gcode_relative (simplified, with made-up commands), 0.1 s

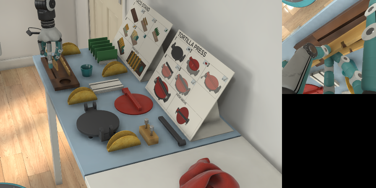R 449 25 101, -2 -11 -99, 94 -33 2, 2, tips 0 -8 146, 95 -31 143, 6 8 146, -6 8 146, -89 -29 145. Base. Camera -405 -1448 921, 59 62 -51, 73 -68 3

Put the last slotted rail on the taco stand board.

G91 G1 X0.5 Y4.0 Z-5.2 A0.0 B-0.3 C-0.2 S11.2
